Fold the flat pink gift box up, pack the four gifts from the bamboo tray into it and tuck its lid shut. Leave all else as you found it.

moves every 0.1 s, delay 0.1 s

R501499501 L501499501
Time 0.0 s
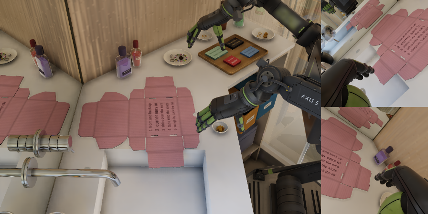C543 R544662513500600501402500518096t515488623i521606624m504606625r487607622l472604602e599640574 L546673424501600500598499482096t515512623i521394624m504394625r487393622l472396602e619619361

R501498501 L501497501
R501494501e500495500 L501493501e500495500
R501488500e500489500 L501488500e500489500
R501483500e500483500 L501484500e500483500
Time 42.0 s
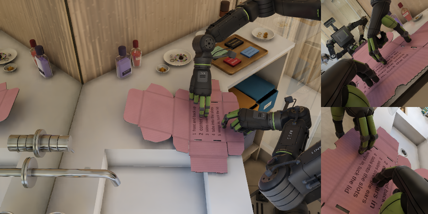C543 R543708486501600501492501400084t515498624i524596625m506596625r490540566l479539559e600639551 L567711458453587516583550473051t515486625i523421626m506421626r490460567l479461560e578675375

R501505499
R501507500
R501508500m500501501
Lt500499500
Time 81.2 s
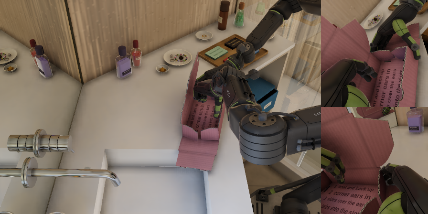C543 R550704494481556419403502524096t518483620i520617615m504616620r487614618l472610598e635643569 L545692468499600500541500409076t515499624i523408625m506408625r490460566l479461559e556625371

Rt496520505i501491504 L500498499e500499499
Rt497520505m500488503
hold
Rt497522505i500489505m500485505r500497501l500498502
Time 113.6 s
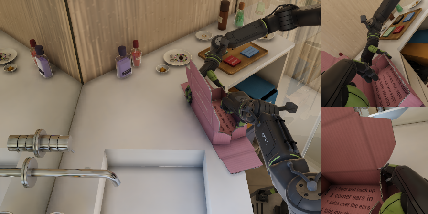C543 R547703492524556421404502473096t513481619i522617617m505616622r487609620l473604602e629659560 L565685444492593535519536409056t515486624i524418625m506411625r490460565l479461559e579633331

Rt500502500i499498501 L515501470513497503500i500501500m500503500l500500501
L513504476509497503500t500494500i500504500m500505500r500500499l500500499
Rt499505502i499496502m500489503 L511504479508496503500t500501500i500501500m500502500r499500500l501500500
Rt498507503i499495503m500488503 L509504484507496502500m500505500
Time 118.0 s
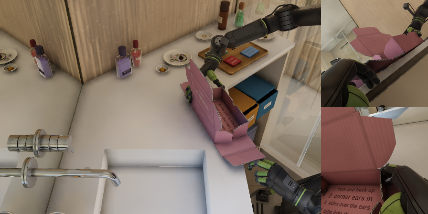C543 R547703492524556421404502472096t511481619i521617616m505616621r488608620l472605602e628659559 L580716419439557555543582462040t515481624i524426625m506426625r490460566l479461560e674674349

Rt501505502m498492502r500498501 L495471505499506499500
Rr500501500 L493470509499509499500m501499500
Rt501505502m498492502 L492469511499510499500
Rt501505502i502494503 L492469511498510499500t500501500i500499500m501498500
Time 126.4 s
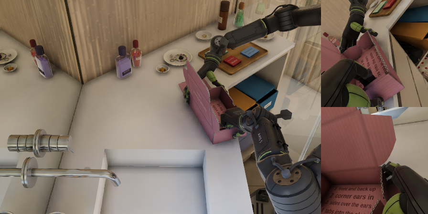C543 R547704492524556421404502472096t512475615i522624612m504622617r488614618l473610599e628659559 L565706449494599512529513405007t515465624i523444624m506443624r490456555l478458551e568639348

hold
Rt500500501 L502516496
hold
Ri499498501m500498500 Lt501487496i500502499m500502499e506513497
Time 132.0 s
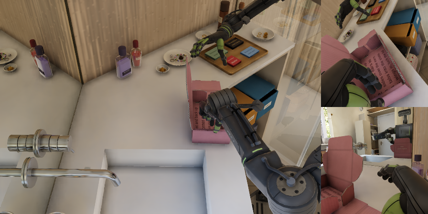C543 R553690531488559420413455480096t515476617i521615617m504617619r488617615l472614595e635627573 L547693444500600500498500400012t516467624i524440625m507439626r490460566l479461560e568641349

Rt500501500 L498500499500502500500t500490497i499506499m499506498r500499499l500500499
L498503499t500497500i500502500m500501500r500499500l501500500
Rt499500500 L499505499500501500500t501489496i499506498m500506498r500500499l500500499
Lt500503502i501500501m500500501r500500501l500500501
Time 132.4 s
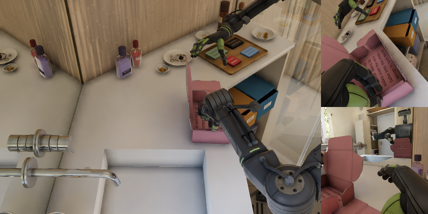C543 R553690531488559420413455480096t515478617i521617618m504617619r488617615l472614595e635627573 L546694444500600500496500400002t516460623i523444625m506444624r490459565l479461559e568642349

R501498499 Lt500497499i500502499m500502499r499500500l500500499
Lt499505502i501498501m500499501r500500501l500500501
Lt500496498i500502499m500503499r500500499l500500499
Lt499503501i500499501m500499501r500500501l500500501
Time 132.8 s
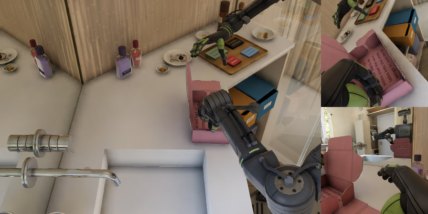C543 R553690531488559420413455480096t515478617i521616618m504617619r488617615l472614595e636627573 L546695444500600500495500400000t515460623i524445625m506445624r490460566l479461560e568642349

Lt500496499i499501500m500501500r500500499l500500499
R500499499 L501499498t501491497i499504498m500503498r500500497l501500498
Lt500502501i500499500m500499500r500500501l501500500
R500498499 Li501498501m500498501r500500501
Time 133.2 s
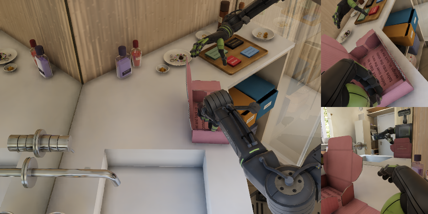C543 R553690531488559420413455480096t515478617i521616618m504617619r488617615l472614595e635627573 L546695444500600500495500400000t515456622i523446624m506446624r490460564l479461558e568642349

hold
hold
Rl500499502
Rt500500501i501499501m500500501r500499500
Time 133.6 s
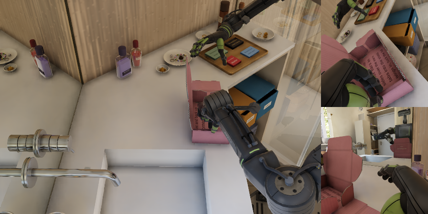C543 R553690531488559420413455480096t515478617i521616618m504617619r488617615l472614595e635627573 L546695444500600500495500400003t515462624i524444625m506444625r490460566l479461559e568642349

Rt500503502i502496503m500497502r499484504l501494504
Rt500507504i502492505m501494504r500447496l501472511
Rt500510505i502491505m502491505r502429470l505437498
Rt501509504i501493504m502492504r503443453l507433468
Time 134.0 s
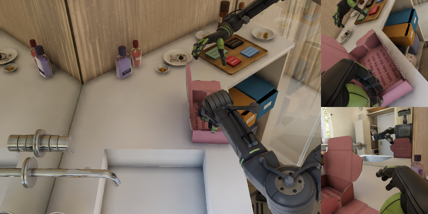C543 R553690531488559420413455480096t515483621i523610622m505612623r487565611l473582606e635627573 L546695444500600500495500400003t515462624i524444625m506444625r490460566l479461559e568642349

Rt501505502i501496502m501495503r502475456l505457457
Rr501495477l503488465
Rl500499489
Rr500500498l501500498
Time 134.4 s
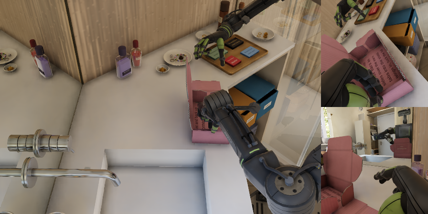C543 R553690531488559420413455480096t515488623i524606624m506607625r490540568l479539562e635627573 L546695444500600500495500400003t515462624i524444625m506444625r490460566l479461559e568642349

Rr500500498l500500498
Rl500501497 L500501498
Rr500500499l500500498 L500504498501501500500
Rl500500499 L501505498
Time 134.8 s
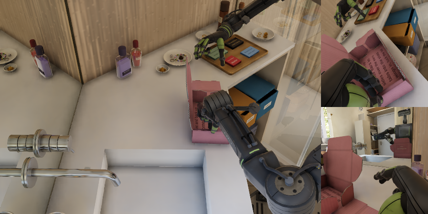C543 R553690531488559420413455480096t515488623i524606624m506607626r490540566l478539560e635627573 L546695444500600500495500400003t515462624i524444625m506444625r490460566l479461559e568643349

L501505498
Li500501500
hold
Lm500499502
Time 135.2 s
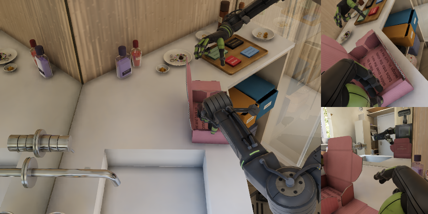C543 R553690531488559420413455480096t516488623i524606624m506607626r490540566l478539560e635627573 L546696444500600501495501400003t515463624i524444626m506445624r490460566l479461559e568643349

hold
R501499499t500502501i500498501m500497500 Lm500498502
R501500499501498504500
R502502500502496507500t500504501i500495501m500495500
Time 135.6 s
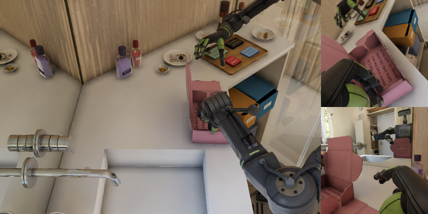C543 R553690531488559420414453479096t515489623i524605625m506604625r490540566l478539560e635627573 L546696444500600501495501400003t515463624i524444625m506445625r490460566l479461559e568643349

R502503500502495508500t500506502i500497501m501500500 Lm501497502
R501502500502495509500t500512502i500496501m500497500r500500499l501500498 Lt500499500
R502502500502495509500t500504501i500499500m500499500r501500500l501500500 L501504498
R502502500501495508500t500512502i500494501m500493500r500500498l500500498
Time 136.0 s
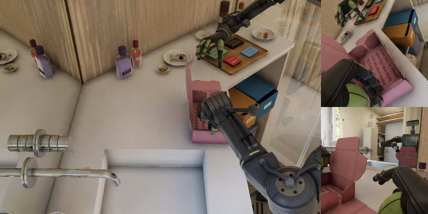C543 R553692532486560421423443471087t516499626i524600626m506602625r490540565l479539559e632630572 L546696444500600501495501400005t515463624i524444626m507442626r490460566l479461559e568643349

R502502500501495508500t499499499i500498499m500496500r500500501l500500501
R502502500502495509500i500497500m500495500 Li499501499
R502502500502495509500t500496498i500498499m500495500 Lt500498500m499501499
R502502500502495508500t500500499i500496500
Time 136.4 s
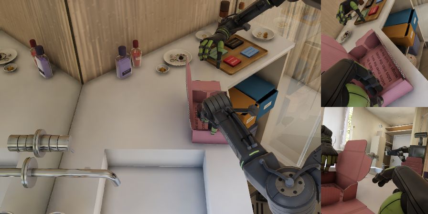C543 R554693533484559421434434464082t515499625i524596626m506596625r490540566l479539560e630633570 L546696444500600501495501400005t515463625i523444625m507442626r490460566l479461559e568643349

R502502500502495508500t500503500m500495500 Lm499502499
R502503500502495508500t500505500i500496500m500495500 Li500502500
R502503500502495508500i500496500m500495500
R502502501502495508500t500504500i500496500m500495500 Lt501497499m500503499
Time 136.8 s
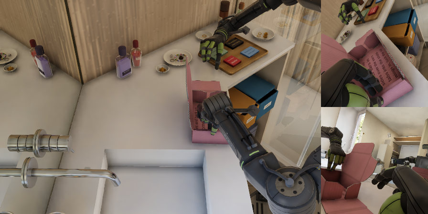C543 R554695533482559422445428458072t515503625i523591626m506589625r490540566l479539560e627636569 L546696444500600501495501400006t515464625i524444625m506443626r490460566l479461559e568643349

R502502500501495509500t500504500i500496500m500496500 Lt501496499
R502502500501495509500t500504500i500496500m500495500
R502503500502495508500t500504500i500496500m500496500
R502503500502495508500t500504500i500496500m500495500 Lt501495499m500503499
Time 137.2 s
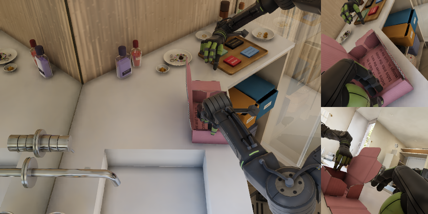C543 R555696534481559421458423452063t515507625i523586626m506584625r490540566l479539560e623639566 L546696444500600501495501400005t515464625i524444625m506443626r490460566l479461559e568643349

R501502500502495508500t500504500i500496500m500496500 Li500502500
R502502500502495508500t500504500i500496500m500495500 L501502497501500500500
R502503500502495509500t500504500i500495500m500496500 L501502493506500500500t501495498
R502502500502496509500t500504500i500495500m500495500 L501503488512500500500t501494498m500504498
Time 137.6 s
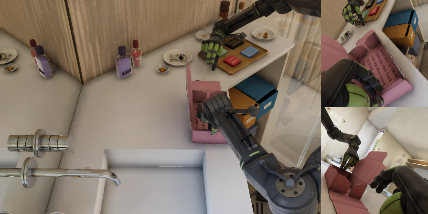C543 R555698535479558421473419448053t515512625i523581626m506578626r490540566l479539560e620643564 L546696443500600505495505400005t515463625i524443626m506443626r490460566l479461559e570644347

R502502499502496508500t500504500i500495500m500496500 L501503486516500499500i499503499
R502502499502495507500t500504500i500495500 L501503486515500499500
R502501499501497505500t500504500 L500503491509500500500m500504498
Rt500502500m500499500
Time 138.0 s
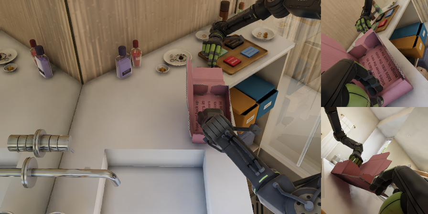C543 R556699535477558421484418445043t515517625i523575626m506574626r490540566l479539560e618645562 L546697439501597524495524403005t515463625i524444626m507443626r490460566l479461559e577648339

Rt500508499i500496499m500496499r500500498l500500498 L501502499
Rt500502500i501500500m500500499r500500499l500500499 Lt501493498i499503498m499504498
Ri500501500m500501500r499500500
Rr500500501l500500501 Lm499505498
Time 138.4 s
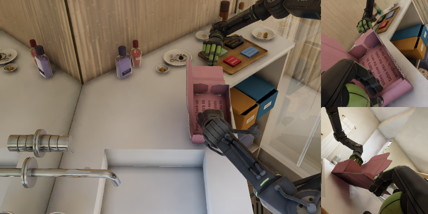C543 R556699535477557421484418445038t515520624i524574625m506573625r490540565l478539559e618645562 L546697439501597525495525403005t515463625i523444625m506443625r490460566l479461559e577648339

R501501496
R501507490 L501501499i500504499
R500509482500499500500
R499504475500498500500e496497499 Lt500492498
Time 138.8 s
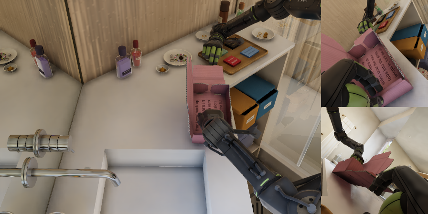C543 R556702531478557421484418445040t515520625i523574625m506574625r490540566l478539560e617647561 L546697439501597524495524403005t515463625i524444625m506444625r490460566l479461559e577648339

R498499470500497500500
R498498468501497500500 Li499504499
R499499474 L501498499t501494497i499501499m500502498
R500499488500499500500 L501492500t501494497i499500499m500501498
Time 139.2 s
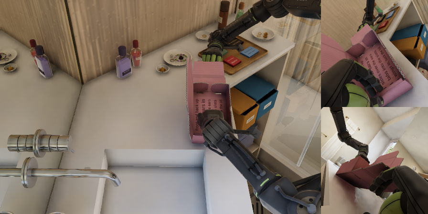C543 R555702519481558421487418444040t515520625i523574625m506574625r490540566l478539560e616644562 L546697439501597524495524403005t515464625i524444625m506444625r490460566l479461559e577648339

L502488503498500500500t501497498i499497500m500498499
L502489508496499501500t500502499i500495500m500496500
L502491513495498502500t499509501i501493501m500492501
L503493516493497502500t499509502
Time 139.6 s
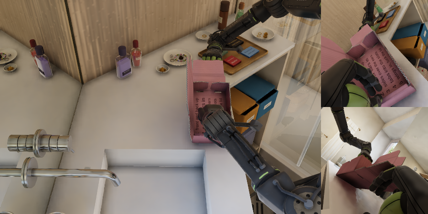C543 R555702518481558420487418444040t515520625i523574625m506574625r490540566l478539560e616644561 L546692442500598519496519402008t515463623i523440625m506441624r490460566l479461559e574645341

L503495518492497502500t500509502i500494501m500493501
L502495519492497503500t500506501e483492520
L503497519492497503500t500506500i500495500m500495501e483492523
L503499518493498502500
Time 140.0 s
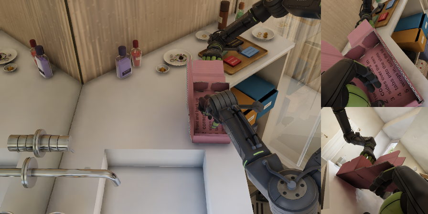C543 R555702518481558420487418444040t515520625i523574625m506574625r490540566l478539560e616644561 L546691450495600507500507400023t515472624i523434626m506434625r490460566l479461559e567642350

L503504516494498502500t500505500i500495500m500495500
L502512513495498502500t500504500
L502519510497499501500t500505500i500496500m500496500
L502524506t500503500
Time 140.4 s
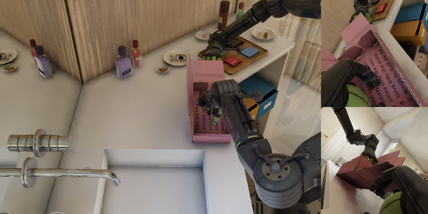C543 R555702518481558420487418444040t515520625i523574625m506574625r490540566l478539560e616644561 L547696456493600499502499400034t515477624i524429626m506429625r490460566l479461559e564644359

L501525502t500503500i500498500m500498500
L501523500
L501521499i500498500m500498500
L501521498
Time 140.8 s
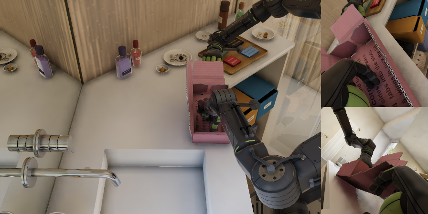C543 R555702518481558420487418444040t515520625i523574625m506574625r490540566l478539560e616644561 L547706458493600500502500400039t515480624i524426625m506427625r490460566l479461559e565649360

L501517498i500499500
L500508498
hold
Rm500502500 Lt501501500
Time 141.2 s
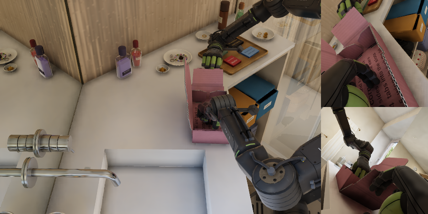C543 R555702518481558420487418444040t515520625i523574625m506573625r490540566l478539560e616644561 L547709458493600500502501400039t515480624i524426625m506426625r490460566l479461559e566651361

hold
Rm501502500 L500508497i500498501
L500510497
L500512496i500497501
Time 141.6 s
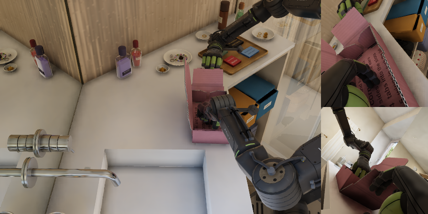C543 R555702518481557420487418444040t515519625i523574625m507574625r490540566l478539560e616644561 L547709458493600501502501400040t515481624i524427625m506426625r490460566l479461559e566651361

hold
L500513496t501500501i500496501
hold
Rm500502501 Li500495501
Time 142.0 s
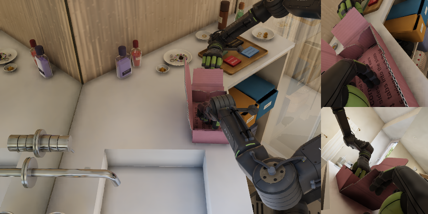C543 R555702518481557420487418444040t515519625i523574625m507574625r490540566l478539560e616644561 L547709458493600501502501400040t515482624i524428625m506426625r490460566l479461559e566651361

Lt500499501i500494501
hold
R498494498501499500500 Li499494501
R495485495503497500500m499500500 Li499493501
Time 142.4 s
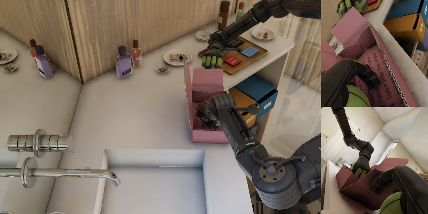C543 R555701518482558421487418444040t515519625i523574625m507575626r490540566l478539560e616644561 L547709458493600500502500400040t515481625i524427625m506426625r490460566l479461559e565651361

R492480488504494500500t500499500i500501500m499502500
R492482480504491499500 L500514495t501499500
R494486474503490499500t500498500i500501500m500503500 Li500492501
R495490471503492499500i500501500
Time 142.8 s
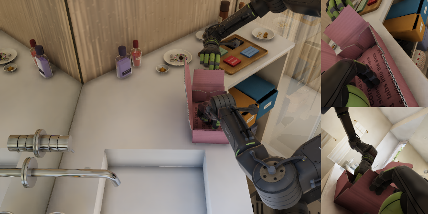C543 R553694511491562422494422438042t515519625i523575625m506576626r490540566l478539560e612638561 L547709458493600500502500400039t515481625i523427625m506426625r490460566l479461559e565651361

R496495471503495500500t500498500i500502500m500504500
R497498472502497500500e492494496
R498501474503499499500 Lt501500500i500492502
R498503475507500500500t500499500
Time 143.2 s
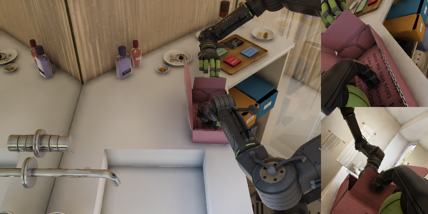C543 R552693499496566425496425434045t515517625i523576625m506579625r490540566l478539560e608636559 L547709458493600500502500400039t515480624i523427625m506426625r490460566l479461559e565651361

R498505478512500500500m501500500
R498506481516500499500m501499500 L500514496
R499507486518500499500t500501500i500501500m500497500 Li500490501
R499507489518500499500 Lt502500500
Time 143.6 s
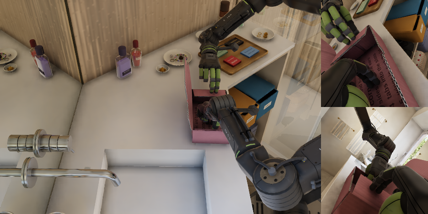C543 R551696491497580441496441420046t515517625i523577625m507578625r490540566l478539560e607629559 L547709458493600501502501400039t515481624i523427626m506426625r490460566l479461559e566651361

R499508493518500499500t500503500i500499500m500499500 Li500490501
R499509496518501499500t501508499i500497500m500498500r500500499l501500499 Li500490501
R499509498516501499500r500500498l501500498
R499508500514500499500t501507499i500496500m500496499r500500497e495490496 Lt502500501i500489501
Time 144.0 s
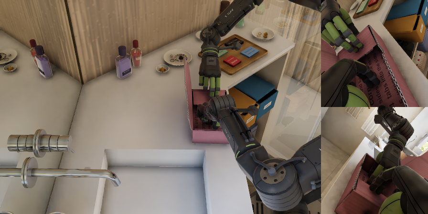C543 R551700490498593464495464407040t515521624i524575625m506576625r490540565l479539559e603621558 L547709458493600501501501400039t515481624i523427625m506426625r490460566l479461559e566651361

R499506500513500499500t500505499i500496499m500496499e494492496
R499505499513500499500i500496499m500496499l500500499e494490495
R498503500512500499500t499503500i500496500m500497500e493491494
R498502500512500499500 Li501489501
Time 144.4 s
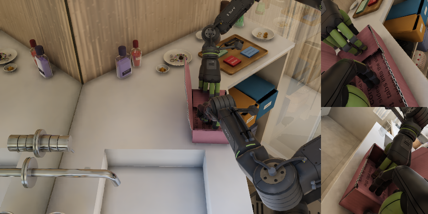C543 R551702491499598482495482402032t515524623i524571625m506572624r490540563l479539557e601617556 L547709458493600501502501400039t515480624i524426625m506426625r490460566l479461559e566651361

R497502500512500499500t500503500m500498500e491487491
R497502500512500499500t500504500i499497500m500497500e491491491 Lt502502501
R498502500509500500500i499496500
R499501501505500500500m500497500
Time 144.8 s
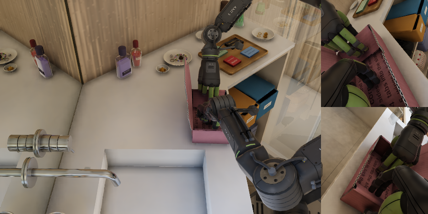C543 R551703491500600499495499400028t515527624i523569625m507570624r490540563l479539557e597612552 L547709458493600501502501400039t516479625i524425626m506426625r490460566l479461559e566651361

Rt499504499i500496499m500497500 Lt501503500i500490501
Rt499504499i500495499m500497500 Lt501503500
Lt501503500i499493500
Rt500505499i499495499m500497499 Li499494500
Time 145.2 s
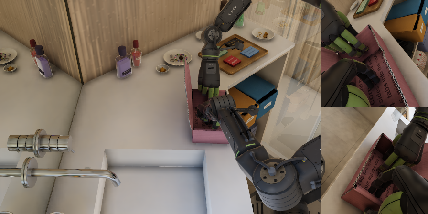C543 R551703492500600501495501400025t515528624i524568625m507568625r490540563l479539557e597611551 L547709458493600501502501400041t515480624i524423626m506426625r490460566l479461559e566651361

Rt500506499i499495499m499496499r500501499l500501499
Rt500507499i499494499 Li499495501
Rt500508498m500495499 Lt501498500i500499500m500502499
R499500500t500510498i499493499m500495499r500500499 Lt501493499i500503500m500504499r500500498l500500498
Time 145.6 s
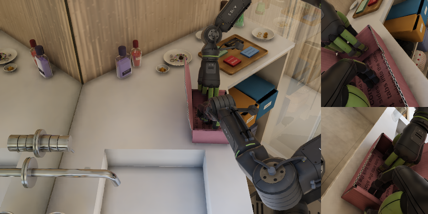C543 R551703492500600501495501400021t516530624i523566625m506566624r490541562l479540556e597611551 L547709458493600501501501400041t515481624i524423625m506426625r490460566l479461559e566651361

Rt500511497i499493498m500495498l500500499 Lt501489499i499505500m500505499r500500497
Rt499512497i499493498m500495498 Ll501500497
Rt499513496i500493498m500495498r500500499 Lr500500497
Rt500514496 Lt501490499m500499500r500500497l501500497
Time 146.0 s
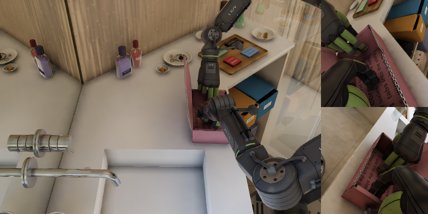C543 R550703492500600501495501400017t515531623i523563625m506564624r490541561l478540555e597611551 L547709458493600501502501400037t515479624i524424625m506431624r490460563l479461557e566651361

Rt500515496i499492498m500495499l501500499 Lt501494499i500504500
Rt500516495m499494498r500501499 Lt501498500m500498501r500500497l500500498
Rt500518494i499491497m499493498 Lt501500500m500498500r499499499l500499499
Rt500519494i499490497m499492498 Lt500501500i500502500
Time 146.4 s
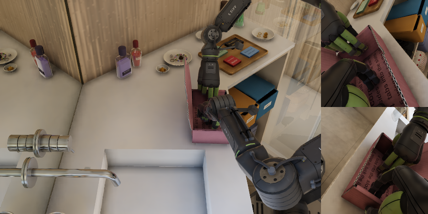C543 R550703492500600501495501400017t516532624i523563625m506563624r490541560l479540555e597611551 L547709458493600501502501400035t515477624i524425625m506429625r490460560l479461554e566651361

R500500499497500500500t500520493i499489497m500492497r499500499l500500499 Lt500502500m500498500r500499502l500499501
R500500500492500501500t500522493m500491497 Ll500500502
R500500502488500501500t500523491i498489496 Lt500502501r500500503l500501503
R500500502487500500500 L501514495t500501501
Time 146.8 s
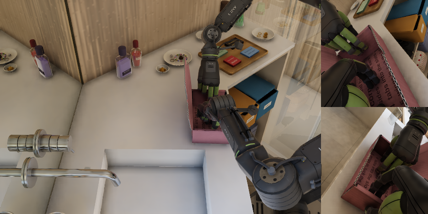C543 R550703493499600490494490401015t515533624i524562625m506562625r490541560l479540554e600616555 L547709459493600501502501400037t515478623i524425625m506427625r490459562l479460556e566651361

R500500500490500500500t501523491i498488496m499490496r500501499l500501499 Lt500500501
hold
Rt501523491i498486495m499488494r500501499 Lr500500499l500499499
Rt501524490i498485494
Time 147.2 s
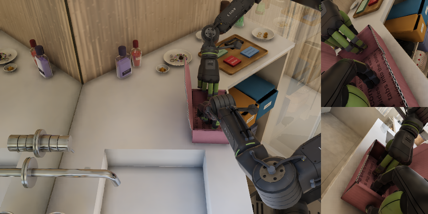C543 R551703493499598482494482402014t515534623i523562625m506563625r490542559l478541553e603620557 L547709459493600501502501400037t515478624i524425625m506427625r490459563l479461557e566651361

Rt502525489m500487493r500500499 Lt500501500
R499499498497499501500t502526489i498485494 Lr500500501l501500501
R499499499492499501500t502527488i498485494l500500499 Li499500500
R500499500489500500500 Li499501500
